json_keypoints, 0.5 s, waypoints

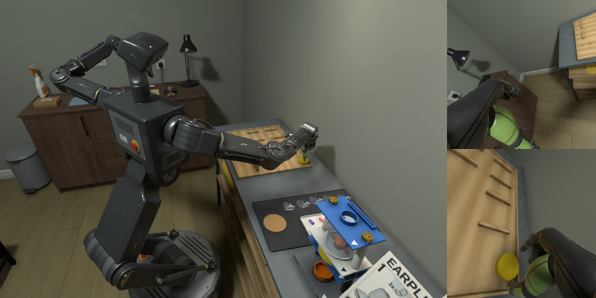R 669 -355 54, 6 -13 -99, 88 48 0, 39, tips 15 9 125, 15 84 126, 6 43 75, -10 40 67, -22 39 60. L 314 483 385, 0 0 -100, -100 0 0, 96, tips 15 12 123, 21 -106 124, 4 -106 125, -13 -107 122, -28 -104 102. Base. Camera -415 -793 815, 61 57 -55, 67 -74 -3
{"right": {"points": [660.9, -339.5, 172.4, 642.7, -368.9, 53.7, 694.7, -340.2, 53.5], "thumb": [15.2, 9.3, 124.6], "index": [15.2, 84.3, 125.7], "middle": [6.0, 43.3, 74.7], "ring": [-9.9, 40.1, 66.6], "little": [-21.7, 38.8, 59.9]}, "left": {"points": [313.9, 483.5, 504.5, 255.8, 483.3, 384.6, 371.8, 483.4, 384.5], "thumb": [15.0, 12.0, 123.1], "index": [21.1, -105.7, 124.2], "middle": [4.0, -106.2, 125.3], "ring": [-12.5, -106.9, 121.5], "little": [-28.1, -104.4, 102.2]}, "base": [0.0, 0.0, 0.000]}

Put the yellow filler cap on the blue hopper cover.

{"right": {"points": [660.8, -339.4, 154.4, 642.8, -369.1, 35.8, 694.6, -340.0, 35.5], "thumb": [15.2, 9.2, 124.6], "index": [15.3, 84.1, 125.2], "middle": [6.0, 43.3, 75.0], "ring": [-9.6, 40.2, 66.4], "little": [-21.1, 39.3, 59.0]}, "left": {"points": [314.9, 484.2, 504.9, 256.9, 484.1, 384.9, 372.9, 484.1, 385.0]}, "base": [-0.1, 0.0, -0.001]}
